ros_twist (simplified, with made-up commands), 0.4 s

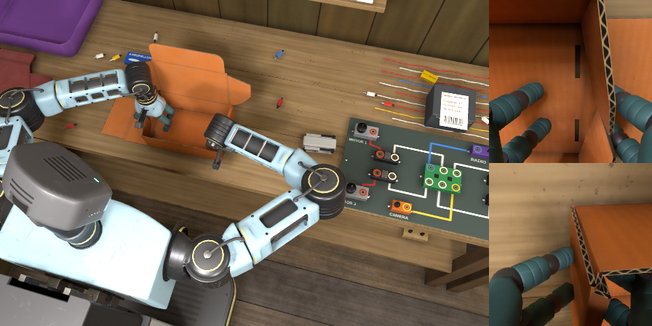R 465 -131 34, 31 10 -95, -3 99 10, 3, tips 18 -3 128, 19 16 129, -19 17 129, -19 -2 128. L 486 96 27, -1 0 -100, 0 100 0, 45, tips 19 31 131, 19 -31 130, -19 -26 131, -19 35 131. Base. Camera -65 -378 1181, 38 14 -91, 26 -96 -4

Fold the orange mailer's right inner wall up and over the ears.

right_twist: {linear: {x: 0.001, y: 0.001, z: 0.000}, angular: {x: 0.00, y: 0.00, z: 0.00}}
right_gripper: {position: 0.000}
right_thumb: {thumb_x: 0.000, thumb_y: -0.003, thumb_z: 0.003}
right_index: {index_x: 0.000, index_y: 0.000, index_z: 0.000}
right_middle: {middle_x: 0.000, middle_y: -0.001, middle_z: -0.002}
right_ring: {ring_x: 0.000, ring_y: -0.001, ring_z: 0.003}
left_twist: {linear: {x: 0.018, y: -0.038, z: 0.174}, angular: {x: -0.10, y: -0.02, z: 0.00}}
left_gripper: {position: 0.041}
left_thumb: {thumb_x: -0.001, thumb_y: -0.018, thumb_z: 0.000}
left_index: {index_x: 0.000, index_y: 0.018, index_z: 0.004}
left_middle: {middle_x: 0.000, middle_y: 0.012, middle_z: 0.003}
left_ring: {ring_x: 0.000, ring_y: -0.035, ring_z: 0.003}
cmd_vel: {linear: {x: 0.000, y: 0.000}, angular: {z: 0.000}}
